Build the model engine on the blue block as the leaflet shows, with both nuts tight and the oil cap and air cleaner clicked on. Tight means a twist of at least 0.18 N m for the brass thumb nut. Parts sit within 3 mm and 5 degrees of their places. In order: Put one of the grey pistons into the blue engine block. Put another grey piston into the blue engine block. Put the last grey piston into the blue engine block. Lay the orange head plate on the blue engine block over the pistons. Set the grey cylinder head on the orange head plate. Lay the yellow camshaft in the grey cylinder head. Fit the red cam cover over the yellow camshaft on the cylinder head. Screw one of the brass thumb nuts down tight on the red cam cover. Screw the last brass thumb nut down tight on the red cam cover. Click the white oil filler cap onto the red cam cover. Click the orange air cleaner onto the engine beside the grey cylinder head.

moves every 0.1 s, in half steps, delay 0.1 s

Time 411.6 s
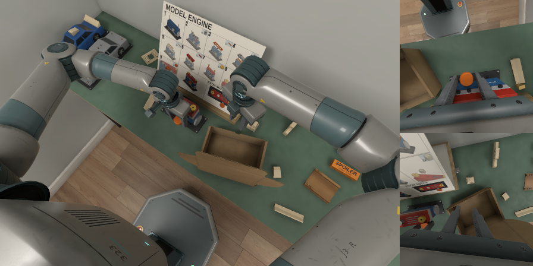C569 R520666321500600501559501419038e578591258 L464694337500600500419500558055e382625360

L498492498
L494468495
L487438493
L463406486
L442386480
L430374479
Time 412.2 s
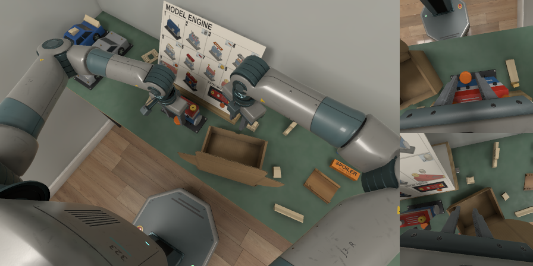C569 R520666321500600501559501419038e578591258 L462685336500600500418500558055e380620361

L432374479
L449390483e469432509
L469414489
L485458492
L492494495
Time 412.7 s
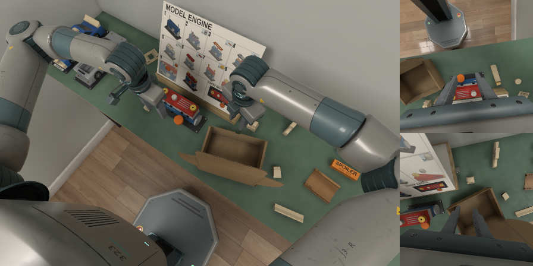C569 R520665321500600501559500419038e578591258 L449660332501600501419500558055e371606363

L496510496
L498508498
hold
hold
hold
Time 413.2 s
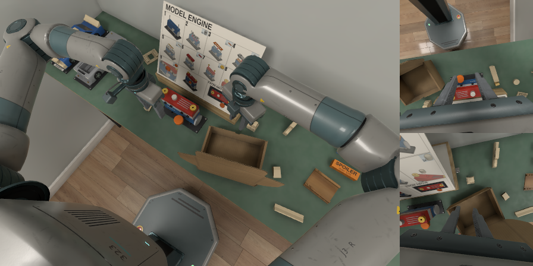C569 R520666321500600501559500419038e578591258 L448660332500600500419500558055e371606363

hold
hold
hold
hold
hold
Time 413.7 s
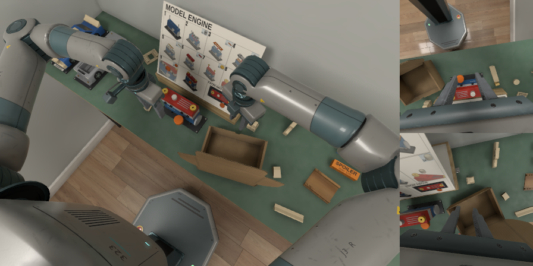C569 R520666321500600501559500419038e578591258 L448660332500600500419500558055e371606363

hold
hold
hold
hold
hold
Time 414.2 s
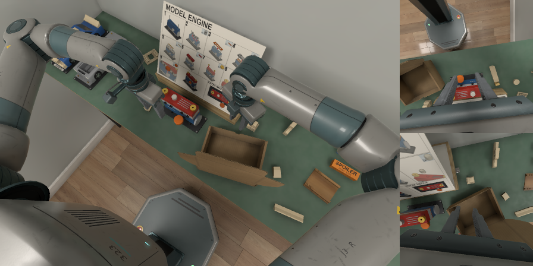C569 R520666321500600501559500419038e578591258 L448660332500600500419500558055e371606363

done
